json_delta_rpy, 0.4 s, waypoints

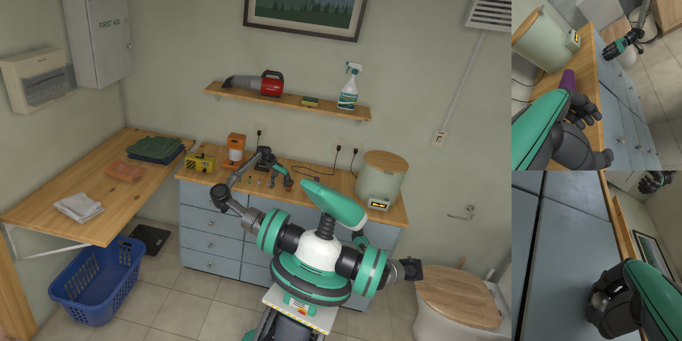R 685 -104 736, 97 25 -5, -19 85 50, 7, tips 16 36 122, 22 56 123, 4 60 123, -13 59 122, -27 61 109. L 486 349 1004, 1 0 -100, -52 86 0, 44, tips 15 -18 125, 21 -76 125, 4 -76 125, -12 -77 121, -28 -78 109. Base. Camera -970 -147 2011, 78 35 -52, 46 -88 10

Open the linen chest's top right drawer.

{"right": {"position": {"x": -7.2, "y": 0.8, "z": 2.0}, "rotation": {"roll": 0.2, "pitch": 0.1, "yaw": 0.0}, "grip": 0.00, "thumb": {"thumb_x": 2.1, "thumb_y": 27.1, "thumb_z": -12.4}, "index": {"index_x": -1.2, "index_y": -10.7, "index_z": -4.3}, "middle": {"middle_x": 0.4, "middle_y": -5.6, "middle_z": -1.5}, "ring": {"ring_x": 0.0, "ring_y": -0.1, "ring_z": 0.0}, "little": {"little_x": 0.0, "little_y": 0.7, "little_z": 0.0}}, "left": {"position": {"x": -1.3, "y": 0.6, "z": 0.6}, "rotation": {"roll": 0.0, "pitch": -0.1, "yaw": 0.0}, "thumb": {"thumb_x": -0.1, "thumb_y": -0.1, "thumb_z": 0.0}, "index": {"index_x": -0.1, "index_y": 0.2, "index_z": 0.0}, "middle": {"middle_x": 0.0, "middle_y": -0.1, "middle_z": 0.0}, "ring": {"ring_x": 0.0, "ring_y": -0.2, "ring_z": 0.0}, "little": {"little_x": 0.0, "little_y": -0.2, "little_z": 0.0}}, "base": {"forward": 0.0, "left": -0.2, "turn_left": 0.0}}
